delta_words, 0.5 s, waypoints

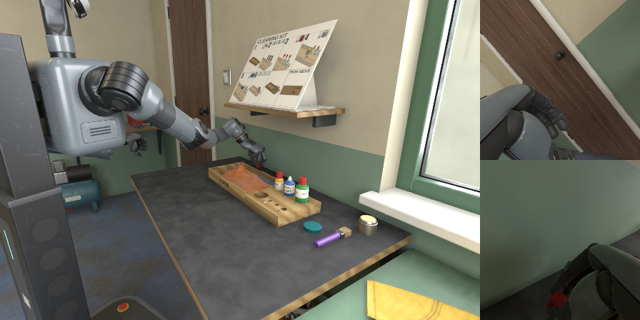R 86 382 1211, 12 97 22, 88 0 -47, 14, tips 16 30 123, 25 60 125, 6 60 124, -13 40 58. L -493 324 1234, 12 86 49, -21 50 -84, 25, tips 17 -26 123, 25 -67 124, 6 -67 124, -14 -67 121. Camera 417, 0 29 96, 100 1 0

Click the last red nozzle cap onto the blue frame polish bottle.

R left 14 up 40 near 50 tipaway 6 ccw 6 tipright 8 close 14t505532487i498481493m500486493r500502498 L right 0 close 1t500500500i501499500m500500500r500500500
